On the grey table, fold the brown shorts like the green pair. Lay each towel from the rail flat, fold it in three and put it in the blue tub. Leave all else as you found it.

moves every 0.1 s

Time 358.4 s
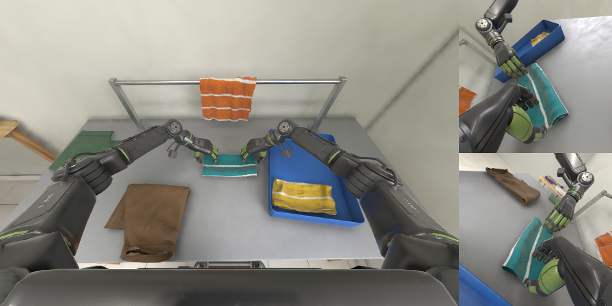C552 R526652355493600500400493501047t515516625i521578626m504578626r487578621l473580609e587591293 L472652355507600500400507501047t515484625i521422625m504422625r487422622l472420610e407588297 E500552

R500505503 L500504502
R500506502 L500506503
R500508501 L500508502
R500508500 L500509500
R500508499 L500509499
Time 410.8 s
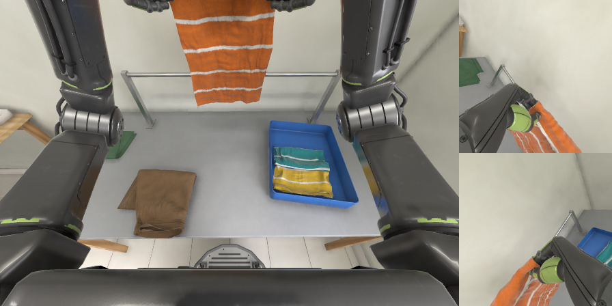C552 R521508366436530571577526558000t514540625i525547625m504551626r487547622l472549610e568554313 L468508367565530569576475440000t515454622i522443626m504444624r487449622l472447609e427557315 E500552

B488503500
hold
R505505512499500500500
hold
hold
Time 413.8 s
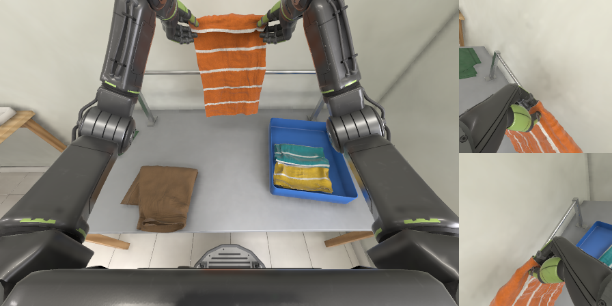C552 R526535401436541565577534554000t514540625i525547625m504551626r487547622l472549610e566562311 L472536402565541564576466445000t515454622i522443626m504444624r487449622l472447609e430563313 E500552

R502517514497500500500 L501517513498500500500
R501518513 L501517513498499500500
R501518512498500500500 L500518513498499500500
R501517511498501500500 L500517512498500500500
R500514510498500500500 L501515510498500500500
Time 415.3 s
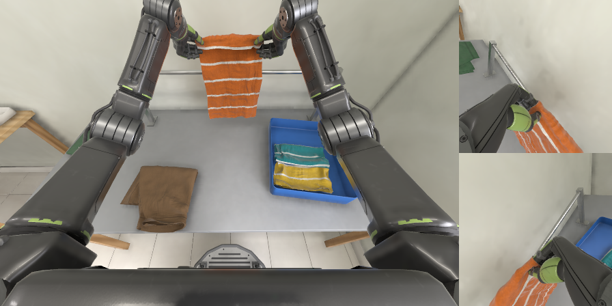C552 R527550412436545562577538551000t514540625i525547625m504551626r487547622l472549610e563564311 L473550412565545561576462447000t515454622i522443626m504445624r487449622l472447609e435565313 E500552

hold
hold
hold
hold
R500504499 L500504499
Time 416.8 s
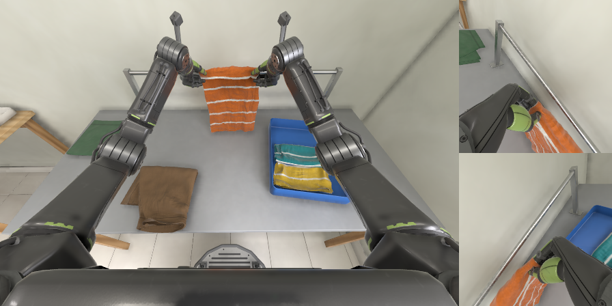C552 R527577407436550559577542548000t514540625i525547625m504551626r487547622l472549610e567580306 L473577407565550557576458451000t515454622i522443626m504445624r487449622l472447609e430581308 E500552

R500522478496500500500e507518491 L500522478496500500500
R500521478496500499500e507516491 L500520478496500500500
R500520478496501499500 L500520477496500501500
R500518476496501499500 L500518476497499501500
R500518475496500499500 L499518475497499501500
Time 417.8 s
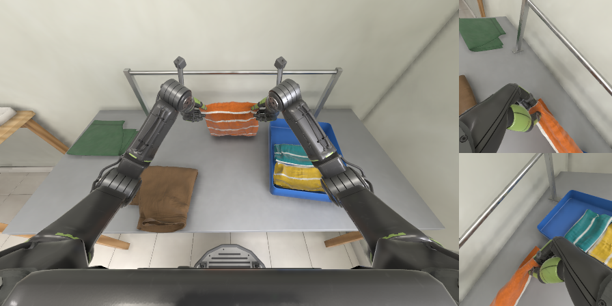C552 R526599381439559552579547540000t514540625i525547625m504551626r487547622l472549610e575599293 L473599381562559551578453459000t515454622i522443626m504445624r487449622l472447609e422600295 E500552

R500516475495501499500 L500517475495500501500
R500516475495501499500 L500517474495499501500
R500516474495500499500 L500516474495499501500
R500516474494500498500 L500516475494499502500
R500516474494501498500 L500516475494499502500
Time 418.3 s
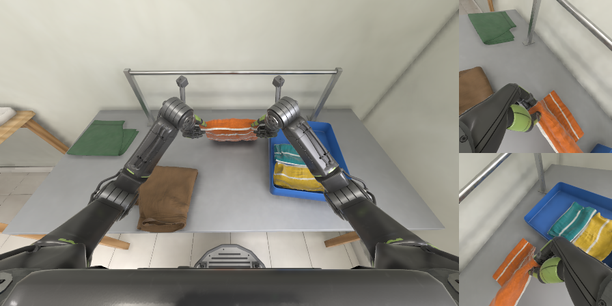C552 R526609367441565547581549534000t514540625i525547625m504551626r487547622l472549610e578605287 L472609367560565546580451464000t515454622i522443626m504445624r487449622l472447609e420606289 E500552

R500516475494501499500 L500516474494500501500
R500516474494500499500e506507490 L499515474494500501500e494507489
R500515474495500499500 L499515474495499501500e494507490
R501515474495501498500 L500516474495499501500e497508489
R501515474494501498500 L500515474494499502500i498513495
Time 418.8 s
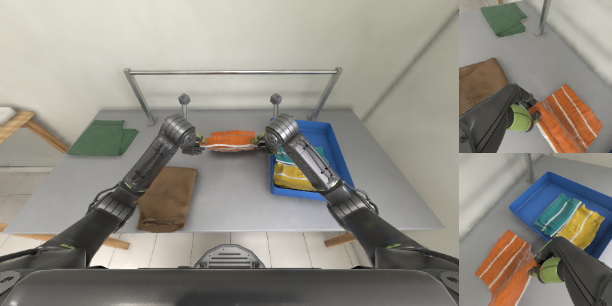C552 R526618353443571541582550528000t514540625i525547625m504551626r487547622l472549610e580609281 L472618353558571540581450471000t515454622i522443626m504445624r487449622l472447609e417611282 E500552

R500515474494501499500 L500515474494500502500
R500516474494501499500 L500515474494500501500
R500515474495500498500 L500515474495499501500
R500514473495500498500 L500514473495499502500
R500513473495501498500 L500514472495499502500
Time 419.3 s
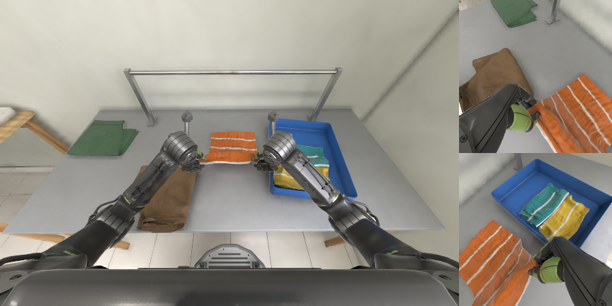C552 R526628339445577534584550521000t514540625i525547625m504551626r487547622l472549610e581614273 L472628339555577533583450477000t515454622i522443626m504445624r487449622l472447609e416616275 E500552

R500513473495501498500e503505489 L500514473495499502500e496505488
R500514473495501498500 L500513473495499502500
R501514473495501498500 L500513473495500502500
R501514473495501497500 L500515473495500502500e493502490
R500515474495500498500 L499515474495499503500e489498494
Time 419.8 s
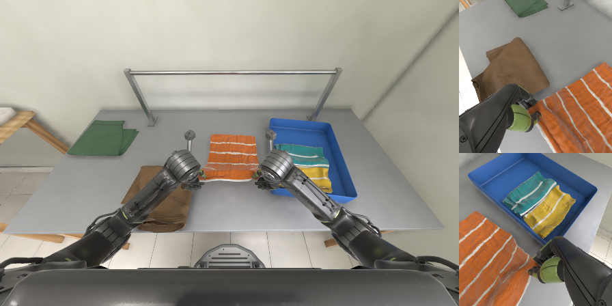C552 R525636324449582528586549515000t514540625i525547625m504551626r487547622l472549610e582618266 L472636324552581526585451483000t515454622i522443626m504445624r487449622l472447609e414619268 E500552

R500516475495500498500 L499516475495499502500e490498493
R501518476495500499500 L500518476495500501500e492502489
R501519477496500500500 L500519477496500500500e494504485
R500519479496500500500 L499518480496500500500
R500517483497500500500 L499517483497500500500
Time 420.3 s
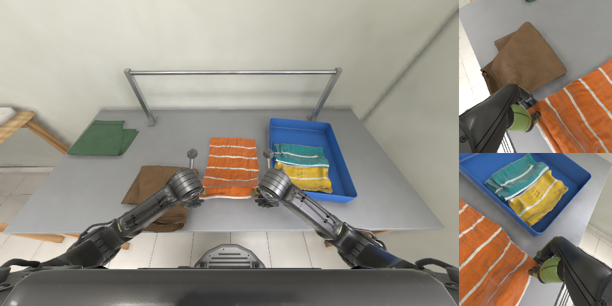C552 R525647311450584520587549511000t514540625i525547625m504551626r487547622l472549610e583621257 L472647312550584519586451487000t515454622i522443626m504445624r487449622l472447609e410620262 E500552

R501515489498500500500 L499515489498500500500
R501511494 L500511494498500500500
R501506497499500500500 L500506497
hold
hold
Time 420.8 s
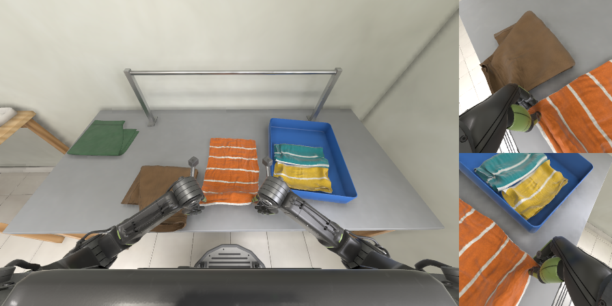C552 R525652308450585518587549510000t514540625i525547624m504551626r487547622l472549610e584622253 L472652308550585517586451489000t515454622i522443626m504445624r487449622l472447609e409621258 E500552

hold
R499499500t503523490i495492496m500493496r500501500l500501500 L500499500t502488495i498512496r500499500
R498499500t502514494i496497498m500498497r500504500l500504500 L501499500t501497499i499506498m500499500r500495500l500496500
R497499499t501498499i498508501m500507499r499514501l500511500 L502499500t500508502i499499499m500496501r500492500l500494500
Ri499507500m500504499r500508500l500506500 L503499500500500499500t500513502i499496499m500494501r500492500l500491500
R498499499500500501500t503486500i499517500m500514499r501509499l500514500 Lt500518502i499490499m500491501r500491500l500489500
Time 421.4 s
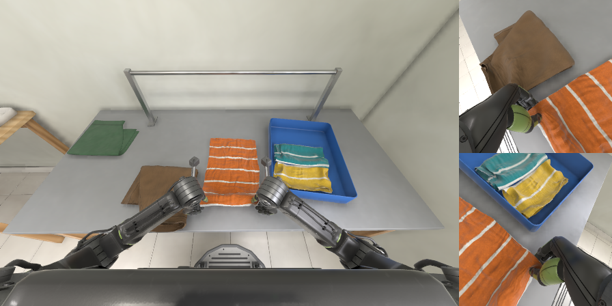C552 R524652308450585518587549509000t514539624i521554625m504556625r487557622l472557610e584622254 L473652308551584517586450489004t515461624i521442625m504441625r487442622l472441609e410621258 E500552

Rt502492500i499509500m500505500r501504499l500506500 L502500499t500510501i500494500m500496500r500494500l500494500
Rt500487500i500513500m500512500r501509500l500510500 Lt500510500i500491500m500492500r500490500l500490500
R499500499501500501500t500495500i500504500m500504500r500508500l500506499 L500499498501501499500t500504500i500496500m500495500r500494500l500494500
Rt500492500i500507500m500508500r500510500l501509500e504498501 Lt500506500i500493500m500493500r500492500l500492500
R500499499i500504500 Lt500504500
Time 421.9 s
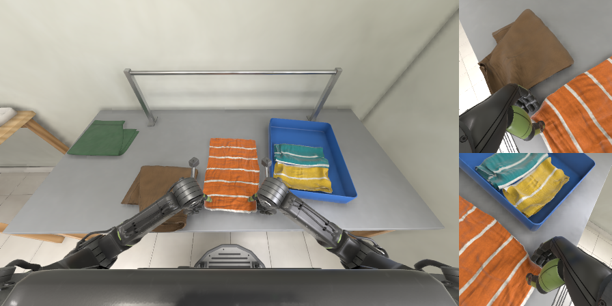C552 R524653308449584519586550510028t515525624i521568625m504568625r488568621l472570609e584622253 L473652308552584517585450488030t515475624i521431625m504431625r487430622l472428609e409621258 E500552

R501498499t500494500i500506500m500506500r500507500l500507500 Lt500505500i500495500m500495500r500495500l501495500
R501499499500500501500 L500499499501500499500
R501499499501500501500i500502500 L499499499
R501499499 L498499499
R502499499 L498499499
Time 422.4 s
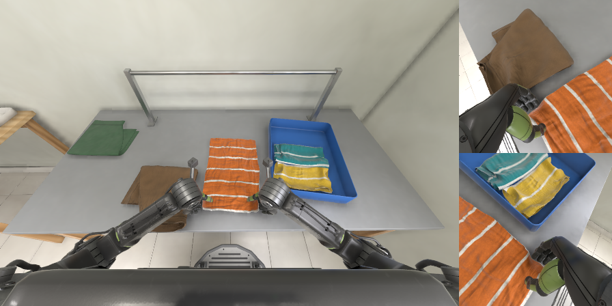C552 R524652308448583520585551510039t515520624i521574625m504574625r488575621l472577609e585622253 L473652308553583518585449487039t515480624i521426625m504426625r487425622l473423609e408621257 E500552

R502499499 L498499499501500499500
R501499499501499501500
hold
R500499499500500500500
hold
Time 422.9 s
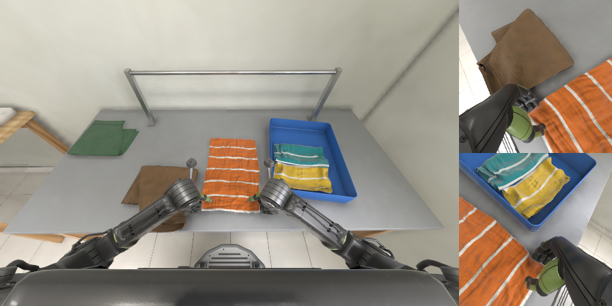C552 R525652308447583520585552511039t515520624i521574625m504574625r488575621l472577609e586621252 L472652308553583518585448487039t515480624i521426625m504426625r487425622l473423609e407621256 E500552

hold
hold
hold
R500500499 L500500500
R499500499
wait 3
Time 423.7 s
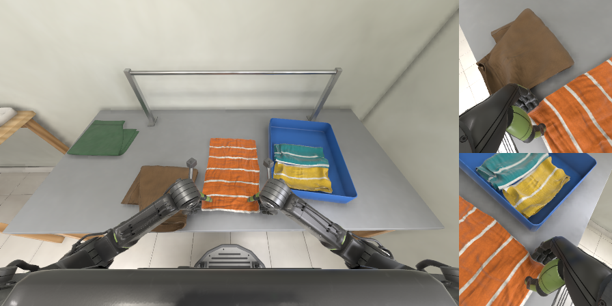C552 R524653307447583520585551511039t515520624i521574625m504574625r488575621l472577609e586621252 L472652308553582518585448487039t515480624i521426625m504426625r487425622l473423609e407621256 E500552

R503494502500497500500 L498494502500503500500
R505488505501494500500 L495488504500506500500
R507483508501490500500 L493483508501510500500
R509480509501487500500 L491481510501513500500
R509481510501485500500 L491481510501515501500e483484514
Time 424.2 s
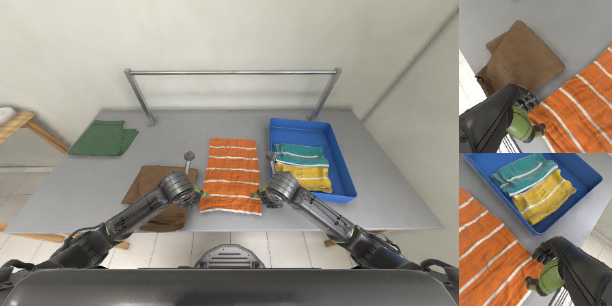C552 R527646311445583513583551524039t515520624i521574625m504574625r488575621l472577609e590618256 L469646311556582511582448475039t515480624i521426625m504426625r487425622l473423609e403617260 E500552

R508484510502484499500 L492483509502517502500
R506488508505484495500 L494488508505516505500
R504491506507486492500 L496491506507513507500
R503492505508487491500 L497492505508512509500
R503493505508488491500 L497493505508513509500
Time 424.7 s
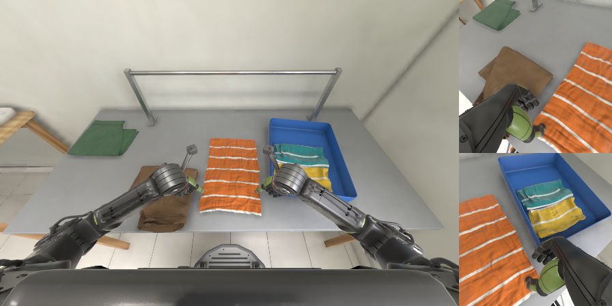C552 R531640315452588505577539551039t515520624i521574625m504574625r488575621l472577609e596612261 L466640316548587505576461448039t515480624i521426625m504426625r487425622l473423609e398611266 E500552

R503495505508488491500 L497495505508513509500
R502495505509487491500 L497495505508512509500
R502495504509487491500 L498495504509512509500
R501496503508487491500e507491506 L499495503509513509500
R501497502508488491500e507491506 L499496502508513510500
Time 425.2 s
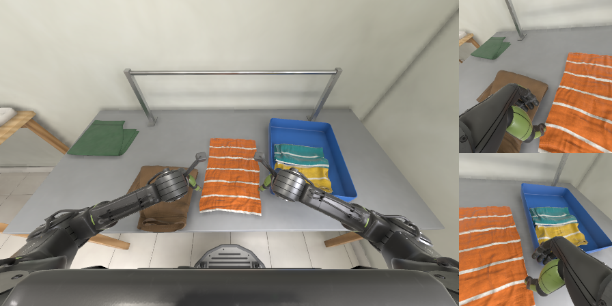C552 R533638318467594510567516573039t515520624i521574625m504574625r488575621l472577609e599608264 L464638319534594509565484426039t515480624i521426625m504426625r487425622l473423609e395607269 E500552

R501497501508488491500 L500497502508513509500
R500497500508487491500 L500498500508513509500
R499498500508487492500 L500498499508512509500
R499499499506486492500 L501499499505514508500e493491503
R499500498503485493500 L502500499502515507500
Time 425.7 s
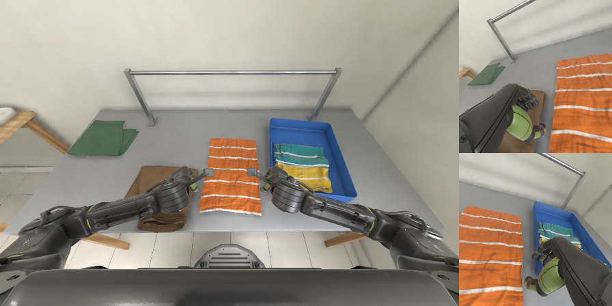C552 R533637319480597516547495588039t515520624i521574625m504574625r488575621l472577609e603604265 L464637319520597515545505411039t515480624i521426625m504426625r487425622l473423609e392603270 E500552

R497501498500484494500 L502501498501516506500
R496502497500484494500 L504502496500516506500
R495504495500483494500 L505504495500516506500
R494504494500483494500 L507504494500517506500
R494505493500484494500 L507505493500517506500
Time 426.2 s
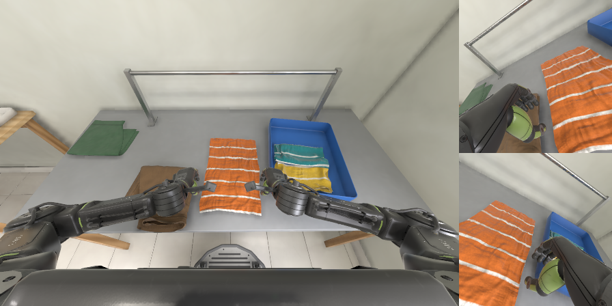C552 R531639317488599511516491598039t515520624i521574625m504574625r488575621l472577609e606600266 L466639318512599511514509401039t515480624i521426625m504426625r487425622l473423609e389599271 E500552

R493506492500484494500 L507506493500516506500e497494504
R493507491500484494500 L508507492499516506500e498495505
R493509490499484495500 L509508490499515505500e499497503
R491512486498486496500 L510512487499514504500
R489515482498487497500e500500500 L510516484498514503500
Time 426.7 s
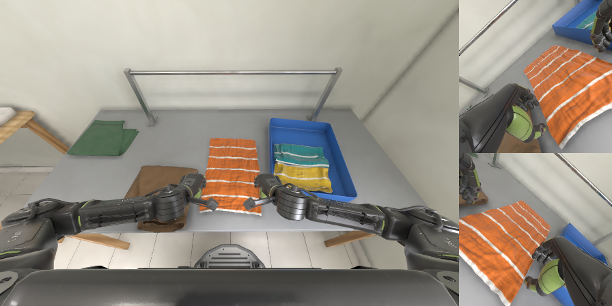C552 R527645312496600507486493599039t515520624i521574625m504574625r488575621l472577609e607599266 L471644313504600507484508402039t515480624i521426625m504426625r487425622l473423609e388597272 E500552

R488518479498488498500 L511518481498513502500
R490518479498489498500 L511518481498511502500
R491515481499491499500 L509515484498508502500
R493510486499494499500 L506510488499505501500
R496505492 L504505493500503500500
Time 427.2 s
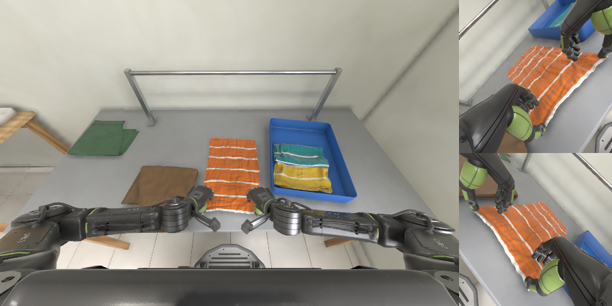C552 R522654302499600503467496594039t515520624i521574625m504574625r488575621l472577609e606601265 L475654304501600503466503406039t515480624i521426625m504426625r487425622l473423609e390600271 E500552

L501501498500501500500
R500499500500500500500
hold
hold
R501501499 L500500499
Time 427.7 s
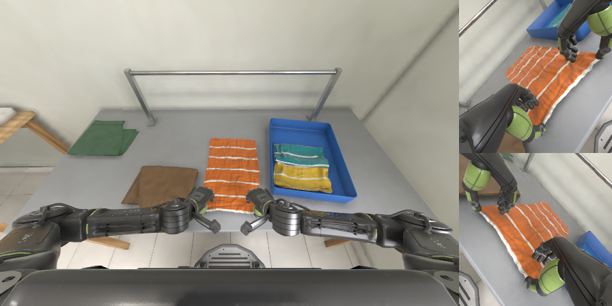C552 R521654302499600503467497594039t515520624i521574625m504574625r488575621l472577609e606601265 L476654304501600503465503406039t515480624i521426625m504426625r487425622l473423609e390601271 E500552

R501503498 L500503499
R501506498 L500506499
R500507498 L499508498
R500508498 L499508498
R500508498 L499507499499500500500
